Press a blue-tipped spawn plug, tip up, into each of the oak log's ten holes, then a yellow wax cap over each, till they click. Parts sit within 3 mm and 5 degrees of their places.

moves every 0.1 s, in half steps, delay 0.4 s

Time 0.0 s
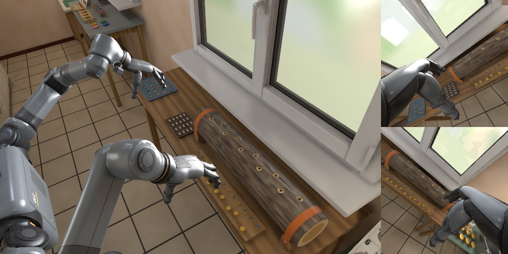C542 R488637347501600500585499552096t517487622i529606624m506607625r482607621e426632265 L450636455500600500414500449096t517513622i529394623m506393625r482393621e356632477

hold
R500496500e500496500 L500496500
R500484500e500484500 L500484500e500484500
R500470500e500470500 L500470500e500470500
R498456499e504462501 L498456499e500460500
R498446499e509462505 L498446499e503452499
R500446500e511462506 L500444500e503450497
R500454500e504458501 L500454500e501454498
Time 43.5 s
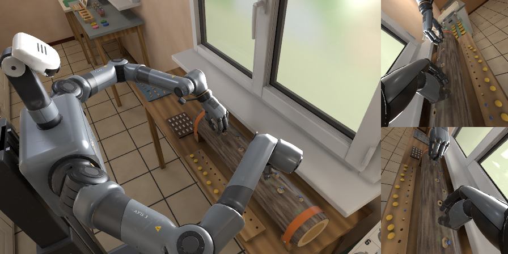C542 R548686391499600499504501600013t516532624i525562625m506562624r487541567e490632305 L509687450505600501427503568013t517468623i525438625m506438624r487460567e410640504

R453542501501464498500 L468546502501524503500
R462550506503464499500 L475552506498522504500
R471554510502466501500 L482554509498522504500e500516496
R478558514500470500500 L487558509501522503500e505514494
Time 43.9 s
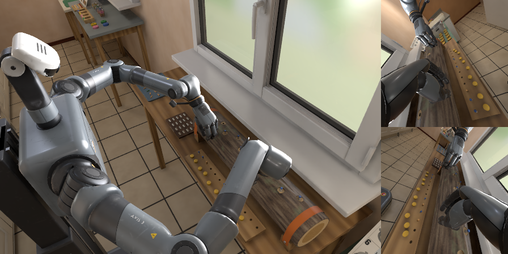C542 R535691390500600500478500598013t516532624i525562625m506562624r487541567e488634301 L499693449503600500441502580013t517468623i525438625m506438624r487460567e404642506

R482558514500476500500 L491556509502518501500
R487558509500486500500 L495552506
R492554507 L496546503499502502500
R496546505 L497538501
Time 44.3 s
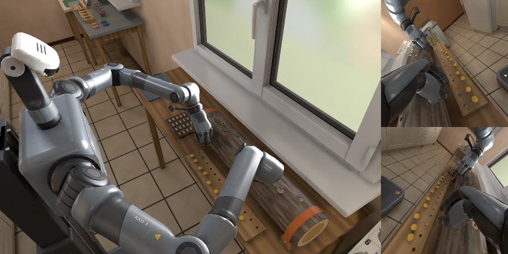C542 R527703392501600501451500587013t516532624i525562625m506562624r487541567e488641304 L493706450501600499457501590013t517468623i525438625m506438624r487460567e403646506

R499538502 L500532500
R500530500e502504505 L501526503
R500522500e504502506 L499520502
R499510502e501504503 L500510500
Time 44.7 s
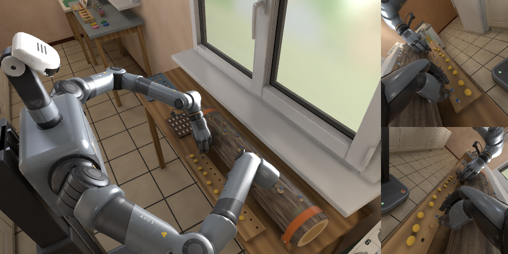C542 R525715393500600501446500584013t516532624i525562625m506562624r487541567e489647307 L493716451501600499461501592013t517468623i525438625m506438624r487460567e404651504

hold
R500498500
hold
hold
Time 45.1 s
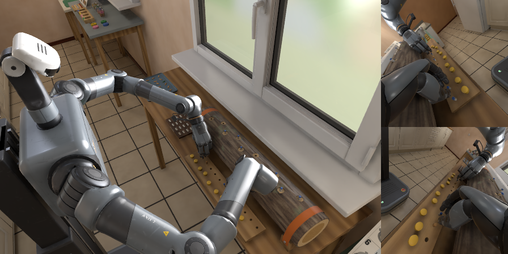C542 R525720394500600501446500584013t516532624i525562625m506562624r487541567e489648309 L493721451500600499461501592013t517468623i525438625m506438624r487460567e404653503

hold
R495508506500498500500 L503508495501500498500
R491514514 L503514490
R493516510 L502518492
R498514504 L501516498
R500512500 L500510500
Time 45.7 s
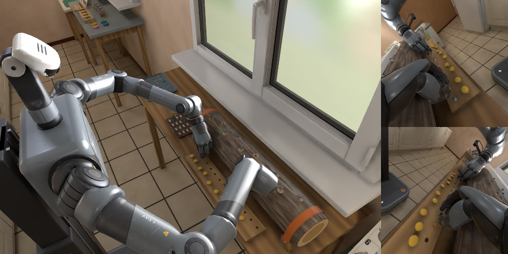C542 R525720394501600501446500584013t516532624i525562625m506562624r487541567e489648309 L493721451501600499460501592013t517468623i525438625m506438624r487460567e404653503

R500508500 L500506500
hold
hold
hold
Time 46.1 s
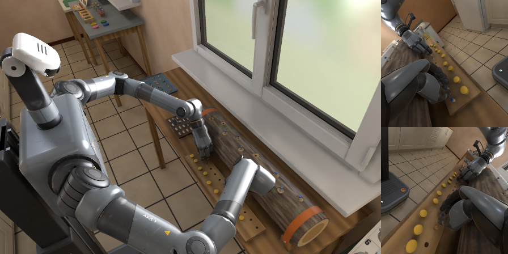C542 R524724395500600501446500584013t516532624i525562625m506562624r487541567e489651310 L493725450501600499460501592013t517468623i525438625m506438624r487460567e405655502

Rt500506500i499494500m500495500 Lt500496500i500505500m500505500
hold
Rt500506500i499494500m500495500 Lt500496500i500505500m500505500
Rt500505500i499494500m500495500 Lt500496500i500505500m500505500
Rt500505500i500495500m500495500 Lt500496500i500505500m500505500
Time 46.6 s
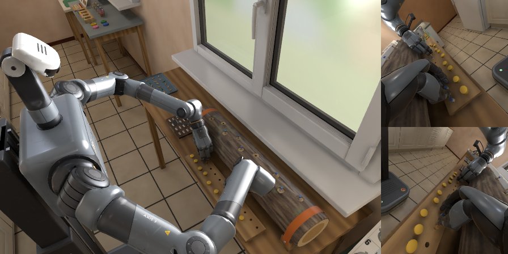C542 R524724395501600501446500584012t516533624i525561625m506561624r487541567e489651310 L493725450501600499460501592012t517467623i525439625m506439624r487460567e405655502

Rt500501500m500495500 Lt500496500i500505500m500505500
Rt501504498i500497498m500499499r500500499 Lt500499499i500501499m500501499
Rt501504498r500500498 Lt501498499i500501499r500500498
R500496500r500500497 L500496500
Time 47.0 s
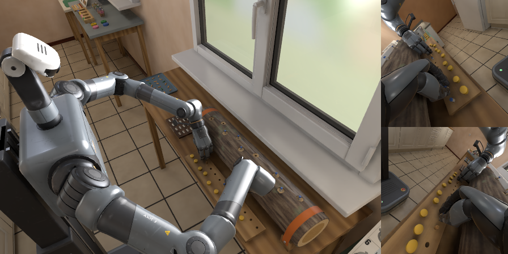C542 R524724395501600501446500584001t516538624i524555626m506556625r487541567e489651310 L493725450501600499460501592002t517463623i524444625m506445625r487460567e405655502

R498488499r500500497 L498488499t501496500i500502500m500501500r500500497
R498478499 L498474499
R498468499 L498462499
R500454500 L499448502e499472511
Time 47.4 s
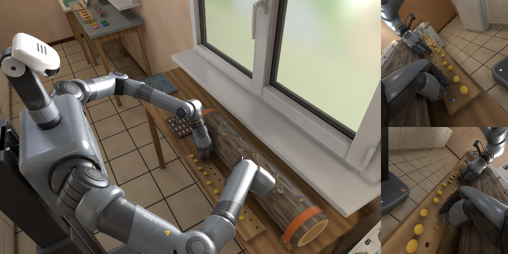C542 R524724395501600501446500584000t517539624i524553624m506555624r487541565e489651310 L493725450501600499460501592000t517462623i524446625m506446624r487460565e405655502

R503444499 L501436503e498466513
R504436500500508500500 L504428506499494502500e496466513
R505430498501522498500 L505424509499482502500t500498499i500503499m500502499r500499499e490464515
R509428500501534498500 L510424516499474502500
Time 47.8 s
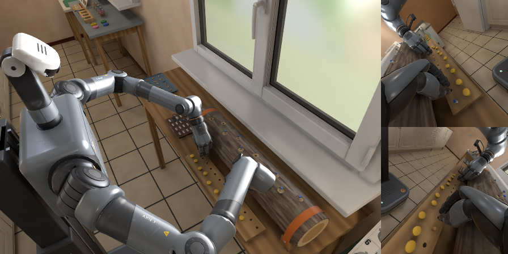C542 R524717395501600501446500584000t517539623i524553624m506555624r487541563e489648308 L493717450501600499460501592000t517462624i524445625m506446625r487460564e404651504

R513428500503538499500 L519426520499472502500
R522432506503538499500 L530436526498472504500
R534438512503538499500 L544446533499472502500
R545450517503536499500e505474503 L554460540501472503500
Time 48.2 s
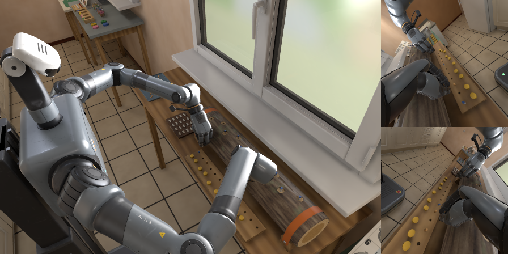C542 R525703395502600501458500591000t517539623i524553624m506555624r487541563e488640303 L495701452501600499450501587000t517462624i524446625m506447625r487459563e402643507

R554462522503536499500 L559470542501470503500
R558470526501536498500 L560476541499470502500
R557478525501538498500 L559482540499472502500
R547492523504538497500 L552492534499472502500
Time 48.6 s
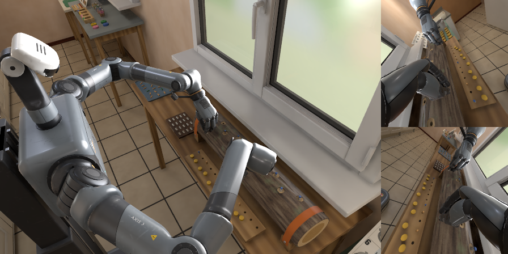C542 R530690397503600502482498598000t517539623i524553624m506555624r487541563e487635300 L501690458499600499435501576000t517462624i524446625m506447625r487459563e403640507

R536508518502538496500 L541508525500472500500
R519518511501528498500 L526518515500478500500
R506518505501514498500 L512518508
R499516502 L502514501
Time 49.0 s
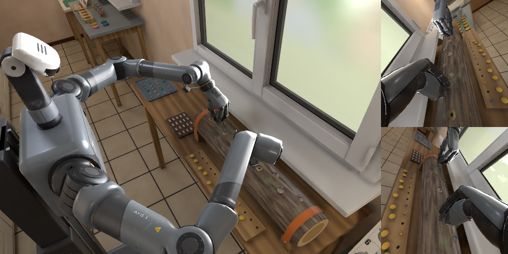C542 R544684402504600503513497599000t517539623i524553624m506555624r487541563e490633305 L515685467497600497419499558000t517462624i524446625m506447625r487459563e412638504

L498508499503500499500
hold
hold
hold
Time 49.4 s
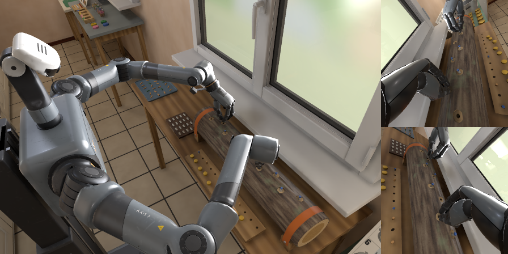C542 R546688404505600503526496596000t517539623i524553624m506555624r487541563e491635306 L519689469497600497413499550000t517462624i524446625m506447625r487459563e413639503

R500502500
R502504501 L500502500
R502504501 Lt500496499m500501500
R500504500 L498504499
L498504499
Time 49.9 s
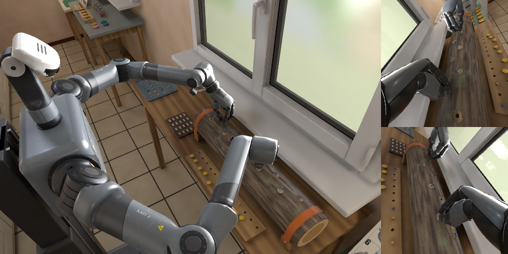C542 R546688404505600503526496597000t517539623i524553624m506555624r487541563e491635306 L519689469497600498413498550000t517462624i524446625m506447625r487459563e413639503

R497502501 L499502502
R499500502 L502500501
R502502501
R504502497 L501500498
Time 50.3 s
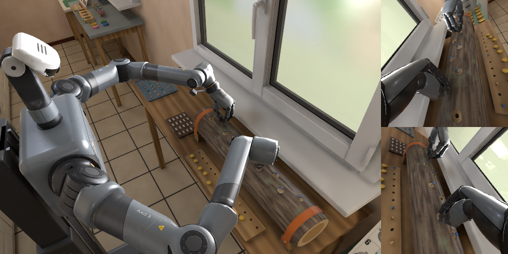C542 R547689404505600503526496597000t517539623i524553624m506555624r487541563e491636306 L519690469497600498413498550000t516462624i524446625m506446625r487459563e413640503

R500500496 L499500497e499492502
R497500496 L497500496
R496500500 L496500498
L497502501
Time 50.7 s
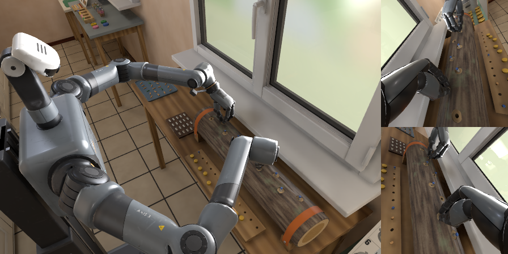C542 R547690404505600503526496597000t517539623i524553624m506555624r487541563e491636306 L519690469497600498413498550000t516462624i524446625m506446625r487459563e413640503

R501502503 L501504503
R502502501
hold
hold
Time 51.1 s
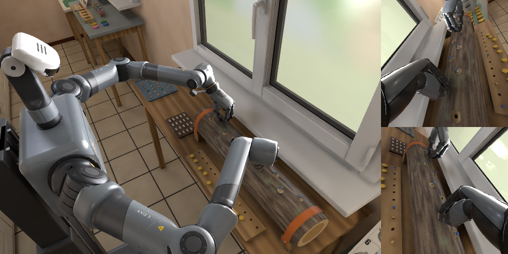C542 R546690404505600503526496597000t517539623i524553624m506555624r487541563e490636306 L519690469497600498413498550000t516462624i524446625m506446625r487459563e413639503

hold
L498500499
R501502498 L497500501
R501504498
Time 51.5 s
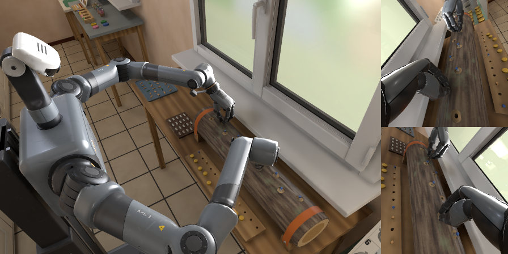C542 R547690404505600503526496597000t517539623i524553624m506555624r487541563e491636306 L519691469497600498413498550000t516462624i524446625m506446625r487459563e413639503

hold
hold
Ri500498500 L500502500t500498499i500502499
Rt500501500i500499500m500500499 Lt500499500i500501500m500501500
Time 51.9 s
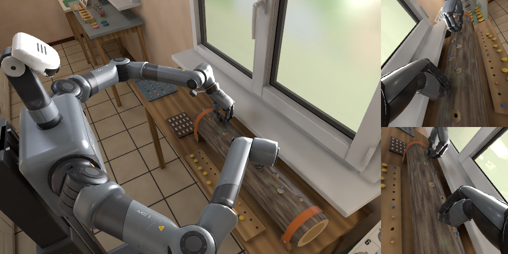C542 R547690404505600503526496597000t517539623i524553624m506555624r487541563e490636306 L519691469497600498413498550000t516462624i524446625m506446625r487459563e413639503

Rt500499500i500503500m500502500r500500502 Lt500501500i500499500m500499500
Rt500497500i500505500m500503500r500499503 Lt500501500i500498500m500498500
Rt500497500 Lt500502500i500497500m500497500
Ri500504500r500500502 Lt500503500i500497500m500497500
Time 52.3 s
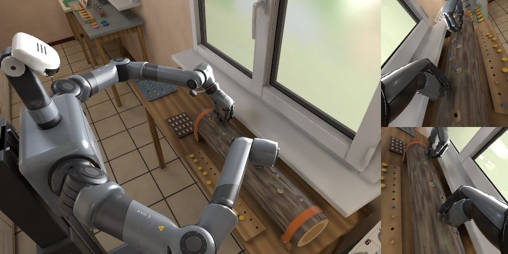C542 R547690404505600503526496597000t517539623i524553625m506555624r487541563e490636306 L519691469497600498413498550000t516462624i524446625m506446625r487459563e413639503

Ri500501500 Li500497500m500497500
Lt500501500
Rt500498500i500501500m500502500 Lt500502500i500498500m500498500
Li500497500m500497500r500500502
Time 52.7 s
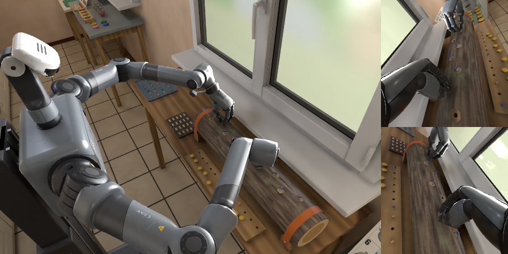C542 R547690404505600503526496597006t516536624i524558625m506558624r487540566e490636306 L519691469497600498413498550004t516464624i524443625m506444625r487459563e413639503

Li500498500r500501503
Ri500501500
R498498499t500498500i500502500m500502500 L498498499t501502500i500499500m500498500r500500502
R498490499 L498490499r500500501
R500482500 L500482500
R497476501 L497474496
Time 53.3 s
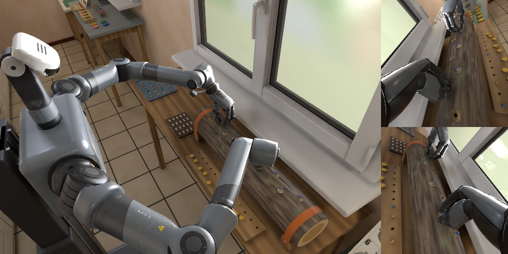C542 R547690404505600503526496597009t516534624i525560625m506560624r487540567e490636306 L519691469497600498413498550010t516467624i525440625m506440625r487460565e413639503

R492474498500498500500 L492474494
R477480493500484500500 L477482489500512500500
R461492490499470502500 L460492482499522497500
R447506490499464502500 L447504476499528497500
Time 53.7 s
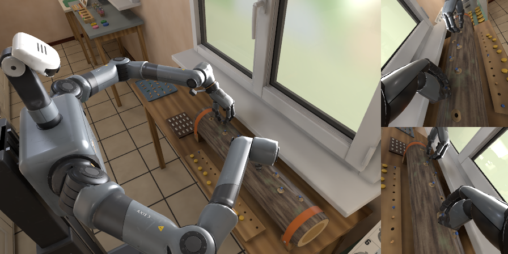C542 R547688404505600503526496597013t516532624i525561625m506562624r487540567e490635305 L519689469497600498413498550013t517468624i525439625m506438625r487460566e413638504

R441514493497462501500 L441512476501530498500
R439522497496462503500e496500494 L439518475501530498500
R441526502498462504500 L439524475500528500500
R446534507498462504500 L443530479500528500500
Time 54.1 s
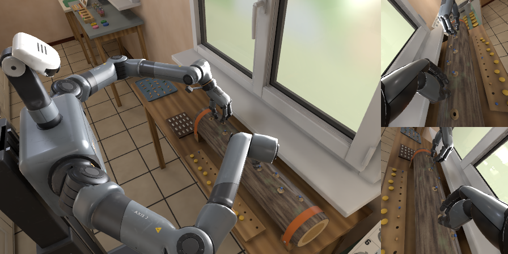C542 R540685403504600503511496599013t516532624i525561625m506562624r487540567e489634303 L512686466498600498419500559014t517468624i525439625m506438625r487460566e408638506

R453542510497464501500 L448536483500528500500e472506507
R460550514497464501500 L455548487500530500500e480508504
R469554518497462501500 L465556494501530498500
R474558521496462503500 L477564498499528497500
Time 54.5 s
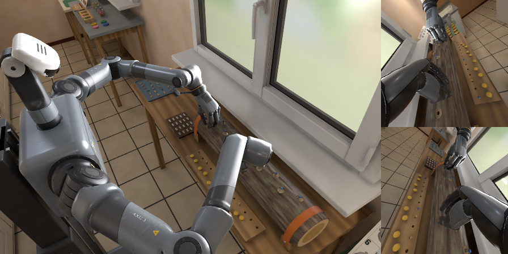C542 R527690402503600503483498599013t516532624i525561625m506562624r487540567e489635303 L499690461499600499434500575014t517468624i525439625m506438625r487460566e400639509

R481558520498466504500 L484566501498526499500
R486560515499478502500 L488566503500516500500
R490556511 L493560501
R495550506 L496552500
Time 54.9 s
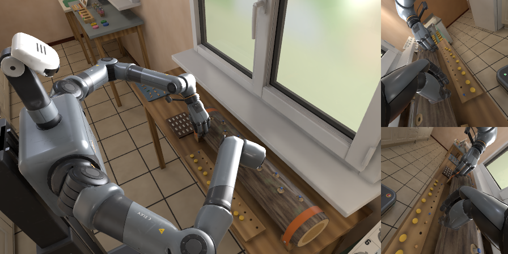C542 R520700405502600501460500592013t516532624i525561625m506562624r487540567e490640307 L491699459501600500450500586014t517468624i525439625m506438625r487460566e397641509

R497540501 L498542499
R500532500 L502534501
R501524503 L502524501
hold
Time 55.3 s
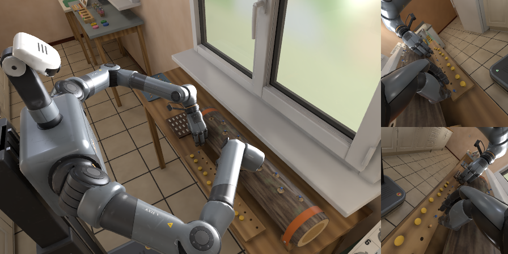C542 R517712409501600501445500583013t516532624i525561625m506562624r487540567e492647314 L489713459501600499460501592014t517468624i525439625m506438625r487460566e398648507

R501502498 L500504500
L498500499
hold
R497502501 L500500500
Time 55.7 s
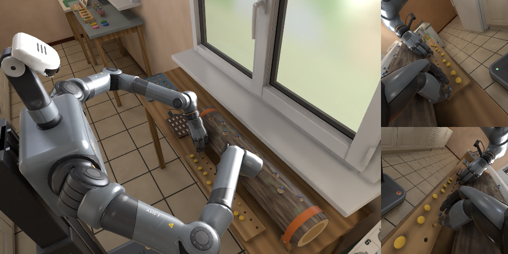C542 R517720409501600501445500584013t516532624i525561625m506562624r487540567e491651316 L489720459501600499460501592014t517468624i525439625m506438625r487460566e398651506

R495508506 L503506495502502501500
R491514514 L504514491
R493516510500502500500e503502508 L503516490
R496516503 L500516496
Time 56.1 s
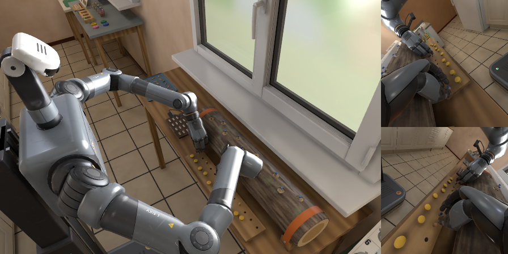C542 R517720409501600501445500584013t516532624i525561625m506562624r487540567e491651316 L489721459501600499460501592014t517468624i525439625m506438625r487460566e398652506

R500510500 L500510500
L500506500
R500502500
hold
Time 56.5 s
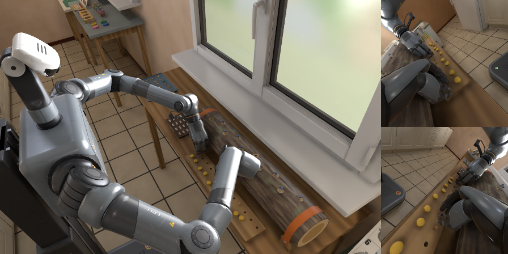C542 R516723411501600500446500584013t516532624i525561625m506562624r487540567e492652317 L489724458501600500461500592014t517468624i525439625m506438625r487460566e400653505

hold
hold
Rt501506500i500495500m500495500 Lt500494500i499506500m500506500
hold
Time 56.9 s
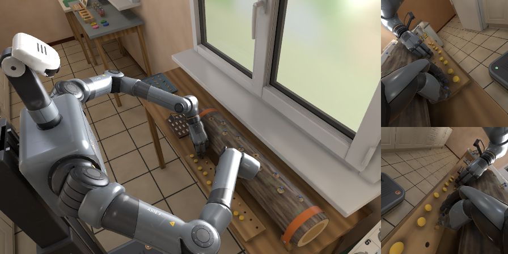C542 R516724411501600501446500584013t516532624i525561625m506562624r487540567e491653318 L489725458501600500461500592014t517468624i525439625m506438625r487460566e400654504

Ri500495500 Lt500494500i499507500m500506500
Rt500505500i499495500m500495500 Lt500495499i499506499m500506499
Rt500505500i500495500m500495500 Lt500495500m500505500
Ri500495500m500495500 Lt500498499m500501499
Rt500503499i500498499m500499499 Lt500497499m500501499r500500499
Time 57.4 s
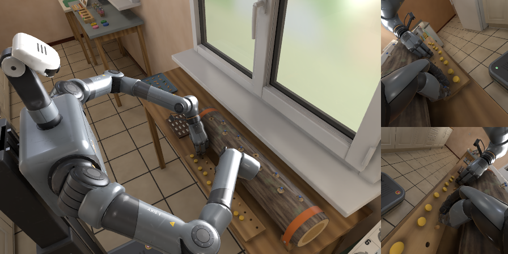C542 R516724411501600501446500584003t517537624i524557625m506557624r487540567e491653318 L489725458501600500461500592003t517463624i524444625m506444625r487460566e400654504

Rr500500498 Lr500500498
R500494500r500500497 L500496500r500500497
R498484499 L500486500e500488504
R498470499r500500498 L498472499e499482506
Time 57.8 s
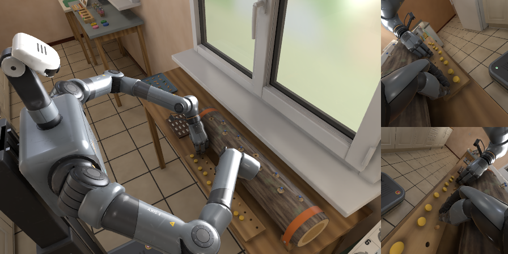C542 R516724411501600501446500584000t517539624i524554625m506554625r487540567e491653318 L489725458501600500461500592000t517462624i524447625m506445625r487460566e400654504

R498454499 L497460501e496478509
R503438499500502500500 L498444504500498500500
R508426497500506500500 L499432506500494500500
R513418495499516502500 L499424511498484499500
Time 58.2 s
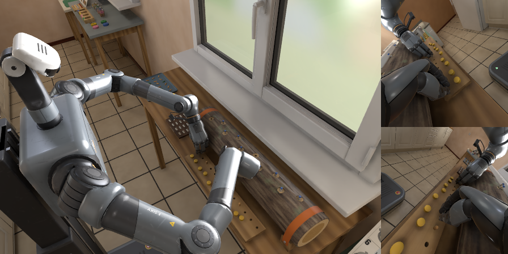C542 R516721411501600501446500584000t517539624i524554625m506555625r487540564e492651317 L489722458501600500461500592000t517462624i524447625m506445625r487460563e400652505

R519416498499528502500 L501420516498472499500
R530418501499536502500 L504422524499466497500
R543426508499538502500 L510426529499464497500
R557442516496536503500e512468512 L525434536499464497500
